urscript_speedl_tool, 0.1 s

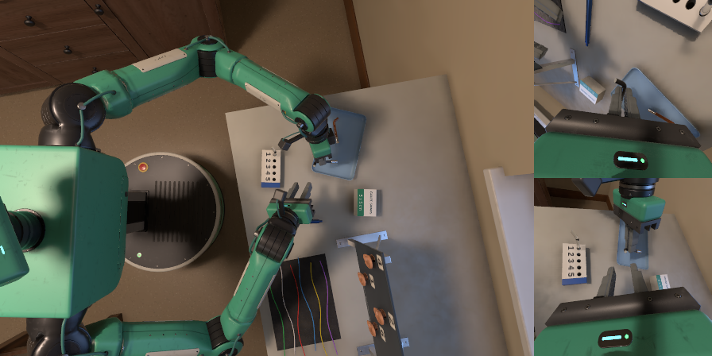R 104 900 32, 39 67 64, 87 -49 -2, 28. L 170 965 118, 26 86 -45, -18 50 85, 6. Camera 1060, 1 100 6, 100 -1 0

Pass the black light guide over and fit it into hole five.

speedl(in_tool([-0.013, 0.003, 0.040, 0.00, 0.00, 0.00]), a=5) # right
rq_move(189) # right
speedl(in_tool([0.056, -0.020, -0.046, 0.37, 0.27, -0.91]), a=5) # left
rq_move(254) # left
